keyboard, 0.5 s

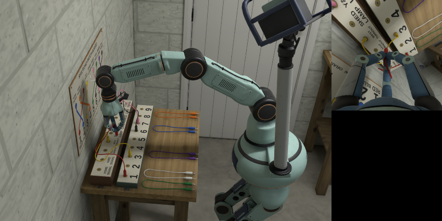R -198 1061 1376, 11 99 -2, 35 -6 -94, 1, tips 0 -12 147, 7 4 146, -6 4 146. Base. Camera 1239, 1 57 82, 100 -2 0

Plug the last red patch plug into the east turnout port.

> a41 f35 w5 k1 q16 j6 x1
